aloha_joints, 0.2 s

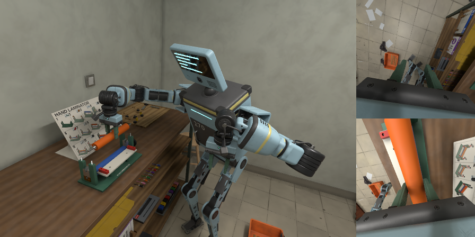R joints 123 27 -83 69 -87 102 14, 607 -193 185, -1 0 -100, 49 -87 -1, 39. L joints 127 71 -75 123 107 -109 -94, 380 338 220, 0 0 -100, 51 -86 0, 48. Torso joints 415. Base. Camera 927 744 719, -57 -71 -41, -79 61 5
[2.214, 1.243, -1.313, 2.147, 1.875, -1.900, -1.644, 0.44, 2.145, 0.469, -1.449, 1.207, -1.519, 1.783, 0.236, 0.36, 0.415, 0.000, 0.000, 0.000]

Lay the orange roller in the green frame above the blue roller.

[2.214, 1.244, -1.313, 2.150, 1.876, -1.899, -1.642, 0.44, 2.145, 0.381, -1.457, 1.056, -1.543, 1.766, 0.168, 0.27, 0.415, 0.000, 0.000, 0.000]
